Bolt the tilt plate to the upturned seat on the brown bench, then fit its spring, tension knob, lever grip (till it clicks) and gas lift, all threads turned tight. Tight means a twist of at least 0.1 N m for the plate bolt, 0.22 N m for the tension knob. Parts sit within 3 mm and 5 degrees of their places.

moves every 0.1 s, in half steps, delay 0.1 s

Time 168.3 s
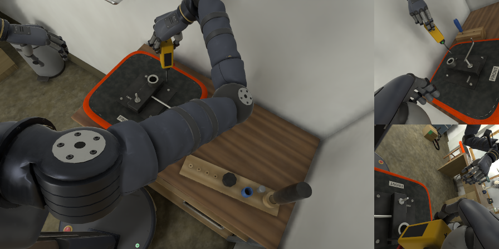C564 R489645388493597525404501473036t517521624i523573625m506572625r490543556l478542551e531611311 L399654373510599504407510464061t515491625i521415626m504415625r488414622l473412609e314644323

R432466540500534500500t499533489
R421488548500534500500t500532489
R422514546500534502500
R438540535500536502500t501530490i499483495
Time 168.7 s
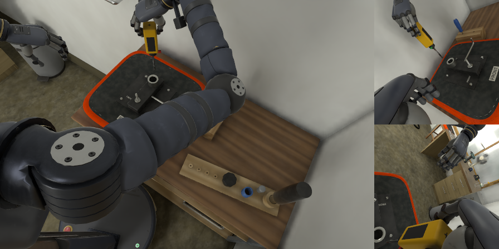C564 R476641396499597526400500495036t515522624i524573626m506573625r490543556l478542551e527611316 L399654373509599504407510464061t515491625i521415626m504415625r488414622l473412609e314644323

R457556522502532500500e486524501
R477562511502524500500t501529491i498484496m499486495e494524492
R490556505502516500500
R496546500500510500500t503531490
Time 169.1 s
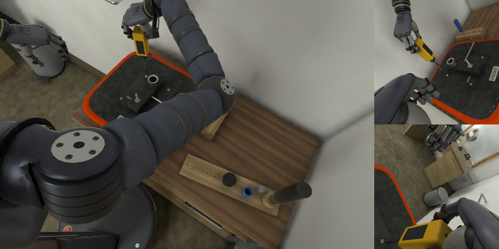C564 R468653401504597525401500517036t514521624i524572625m506573625r490543556l478542551e523616318 L399654373510599504407510464061t515491625i521415626m504415625r488414622l473412609e314644323

R498528500
hold
hold
hold
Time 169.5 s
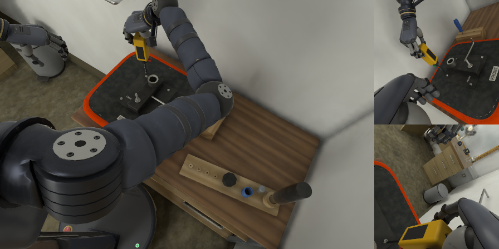C564 R467659401505597525402500519036t514521624i523572625m506573625r490543556l478542551e522619317 L399654373510599504407510464061t515491625i521415626m504415625r488414622l473412609e314644323

hold
R500504500500500502500
R498510502
R498512500500500502500
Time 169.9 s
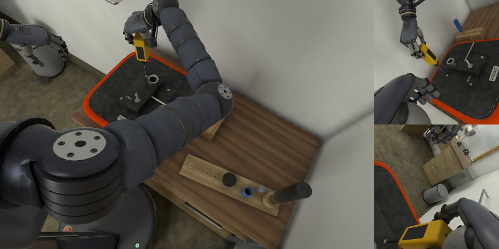C564 R467660402504597525402499520036t514521624i523572625m506573625r490543556l478542551e522620317 L399654373510599504407510464061t515491625i521415626m504415625r488414622l473412609e314644323

R498510500
R500512498
R500514498
R502518498
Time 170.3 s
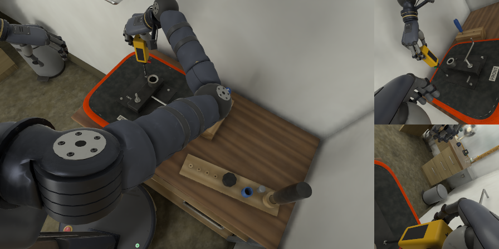C564 R467662402503596526402498519036t513522624i523572625m506573625r490543556l478542551e522621316 L399654372510599504407510464061t515491625i521415626m504415625r488414622l473412609e314644323

R502522500t505533489i499483495m500484494
Rt506534488i499482495m500483494
Rt507535488
R504522498t508536487i498482495m499482494
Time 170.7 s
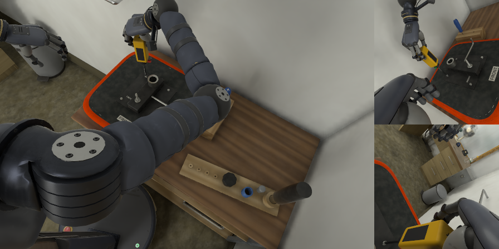C564 R467662402503596527402498519035t512522624i524571625m506573625r490543556l478542551e521621316 L399654372510599504407510464061t515491625i521415626m504415625r488414622l473412609e314644323

Rt508537487
hold
hold
hold
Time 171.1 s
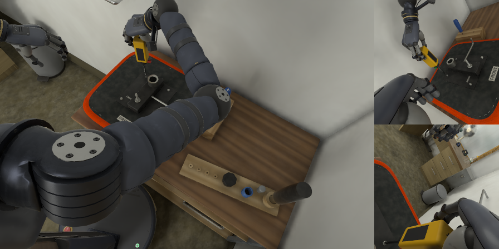C564 R467662402503596527402498519035t512522624i523571625m506573625r490543556l478542551e522621316 L399654372510599504407510464061t515491625i521415626m504415625r488414622l473412609e314644323

hold
Rt509536487
hold
hold
